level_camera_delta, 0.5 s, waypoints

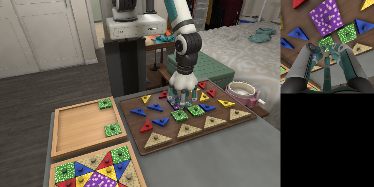R 153 454 566, 0 100 0, 44 0 -90, 26, tips 0 -21 147, 20 -6 147, 12 17 147, -12 17 147, -20 -6 147. Base. Camera 537, -2 58 82, 100 4 0

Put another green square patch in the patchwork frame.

R499541499500500500499t500500500i500500500m500500500r500500500l500500500
